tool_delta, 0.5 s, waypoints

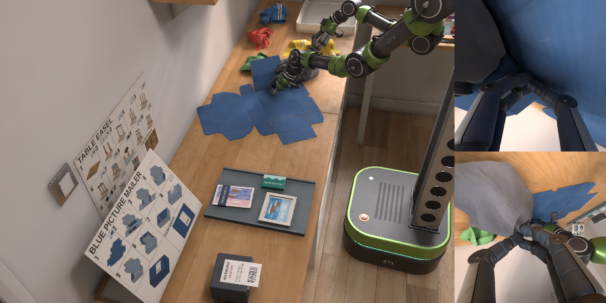R 304 1069 1745, -60 68 -42, 34 -26 -90, 0, tips 0 -19 142, 12 -7 143, -12 -13 140. L 96 1202 1644, -42 72 55, -34 44 -83, 0, tips 0 3 143, 12 -7 143, -12 -3 147. Base. Camera 1221, -7 70 72, 100 10 0

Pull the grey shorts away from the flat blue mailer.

R524460549500504502501t500508497i500490493m500496498 L515512510497502501500t500502501i500505502m500500500 B500500500
